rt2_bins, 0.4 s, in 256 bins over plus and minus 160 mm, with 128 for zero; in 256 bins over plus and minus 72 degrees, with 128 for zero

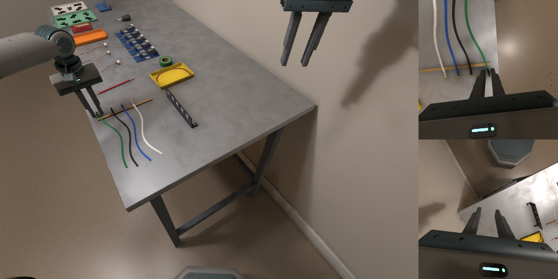R 627 -192 262, 0 0 -100, 0 100 0, 40. L 666 432 17, 0 0 -100, -60 80 0, 16. Camera 132 4 556, 62 2 -79, 4 -100 0

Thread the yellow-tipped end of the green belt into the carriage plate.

0 128 128 128 128 128 128 175 128 128 123 128 128 128 223
